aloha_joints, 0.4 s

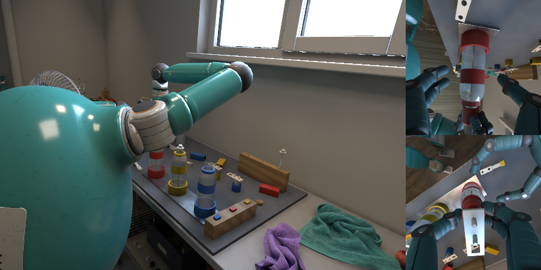R joints 113 71 -84 119 -70 82 -126, 389 -158 207, 3 4 -100, 95 29 4, 26, tips 0 -24 145, 12 21 147, -12 18 146. L joints 84 30 -66 72 -47 71 12, 421 -108 128, -48 -69 -54, 82 -57 -1, 80, tips 0 49 145, 12 -48 147, -12 -48 147. Torso joints 474. Base. Camera -514 -393 510, 95 6 -31, 9 -99 8
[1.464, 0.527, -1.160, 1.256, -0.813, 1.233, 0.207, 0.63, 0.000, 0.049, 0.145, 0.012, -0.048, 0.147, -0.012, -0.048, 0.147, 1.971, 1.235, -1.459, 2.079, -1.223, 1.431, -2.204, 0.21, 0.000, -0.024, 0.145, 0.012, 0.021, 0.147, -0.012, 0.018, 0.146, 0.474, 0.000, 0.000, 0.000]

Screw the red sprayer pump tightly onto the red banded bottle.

[1.454, 0.487, -1.179, 1.263, -0.835, 1.185, 0.218, 0.64, 0.000, 0.049, 0.145, 0.012, -0.048, 0.147, -0.012, -0.048, 0.146, 2.049, 1.222, -1.552, 2.105, -1.245, 1.398, -1.262, 0.09, 0.000, 0.007, 0.131, 0.012, -0.006, 0.135, -0.012, -0.005, 0.137, 0.473, 0.000, 0.000, 0.000]
